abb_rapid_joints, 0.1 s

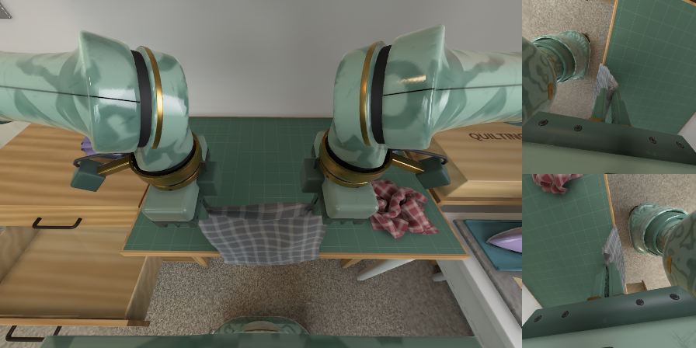R joints 104 31 -78 137 140 -121 59, 318 -96 1035, 10 0 -100, -100 0 -10, 3. L joints 105 31 -80 138 139 -119 58, 315 99 1032, 9 0 -100, 100 0 9, 10. Torso joints 294. Base. Head 0 52. Camera 159 0 1323, 62 0 -78, 0 -100 0
T_ROB_R: MoveAbsJ [104.1,30.9,-78.2,137.5,139.7,-121.4,58.8], vmax, fine, tool0;
T_ROB_R: g_MoveTo 3.4;
T_ROB_L: MoveAbsJ [105.2,31.4,-79.7,138.1,139.2,-119.3,57.6], vmax, fine, tool0;
T_ROB_L: g_MoveTo 10.0;
Set_torso [293.7];
Set_base [0.0,0.0,0.0];
Set_head [0.1,51.6];

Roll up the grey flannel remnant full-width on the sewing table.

T_ROB_R: MoveAbsJ [98.9,31.6,-79.5,135.2,131.6,-123.4,55.7], vmax, fine, tool0;
T_ROB_R: g_MoveTo 5.3;
T_ROB_L: MoveAbsJ [100.0,32.1,-81.1,135.7,131.1,-121.4,54.7], vmax, fine, tool0;
T_ROB_L: g_MoveTo 5.3;
Set_base [-0.1,0.0,0.0];
Set_head [0.1,51.7];
